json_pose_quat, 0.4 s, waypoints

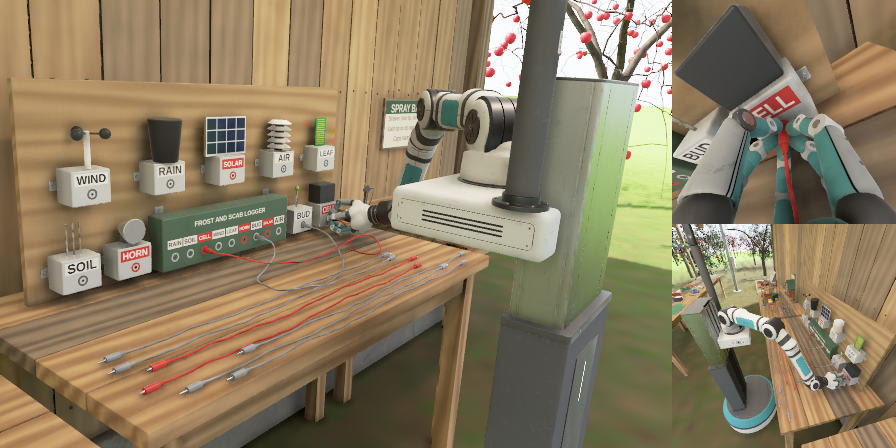R 744 -389 52, 95 10 -28, -28 -3 -96, 12, tips 0 -17 144, 14 -2 145, 7 11 143, -7 10 143, -12 -3 145. Base. Camera -370 1099 514, 58 -78 -25, -79 -60 6
{"arm": {"position": [0.744, -0.389, 0.052], "rotation": [0.446, -0.595, 0.535, -0.401], "gripper": 0.012, "thumb": [0.000, -0.017, 0.144], "index": [0.014, -0.002, 0.145], "middle": [0.007, 0.011, 0.143], "ring": [-0.007, 0.010, 0.143], "little": [-0.012, -0.003, 0.145]}, "base": [0.000, 0.000, 0.000]}

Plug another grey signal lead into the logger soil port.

{"arm": {"position": [0.659, -0.388, 0.095], "rotation": [0.386, -0.511, 0.699, -0.319], "gripper": 0.032, "thumb": [0.000, -0.024, 0.147], "index": [0.022, -0.007, 0.147], "middle": [0.013, 0.018, 0.147], "ring": [-0.013, 0.018, 0.147], "little": [-0.023, -0.007, 0.147]}}
